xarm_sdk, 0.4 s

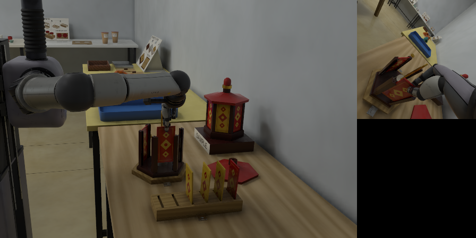R 457 -121 185, -2 8 -100, -1 100 8, 0, tips 13 30 104, 14 42 105, 5 37 57, -8 35 50. Base. Camera 343 -1185 564, 13 94 -31, 99 -13 4
arm.set_servo_cartesian([456.7, -120.9, 184.8, 175.4, -1.0, -179.2])
arm.set_gripper_position(0)
arm.move_thumb(12.5, 29.5, 104.3)
arm.move_index(14.1, 42.1, 105.1)
arm.move_middle(5.2, 36.9, 56.8)
arm.move_ring(-8.2, 34.8, 50.4)
base.move(0.0, 0.0, 0.0)

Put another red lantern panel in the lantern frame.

arm.set_servo_cartesian([456.5, -121.0, 150.4, 175.4, -0.9, -179.2])
arm.set_gripper_position(2)
arm.move_thumb(13.7, 35.4, 103.1)
arm.move_index(13.9, 40.5, 104.6)
arm.move_middle(5.3, 36.9, 56.0)
arm.move_ring(-8.2, 34.8, 50.5)
base.move(-0.1, 0.0, 0.0)
